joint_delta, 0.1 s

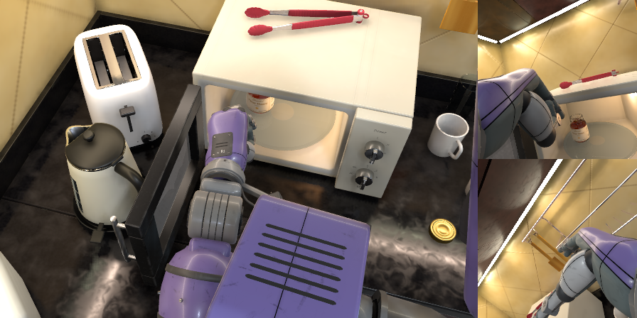R joints 56 42 -14 113 -105 34 -113, 571 -118 415, 20 98 -4, 97 -20 12, 96, tips 15 -12 123, 21 106 124, 4 106 125, -13 107 122. L joints 7 12 23 134 16 -35 24, 469 333 209, 76 -7 -65, -61 -41 -68, 0, tips 21 -44 80, 17 -47 124, 6 -44 75, -10 -40 66. Torso joints 428. Camera -84 181 887, 57 18 -80, 32 -95 2

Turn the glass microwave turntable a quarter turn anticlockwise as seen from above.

L508505449419420576498500t501500500i500499501m500500500r500500500
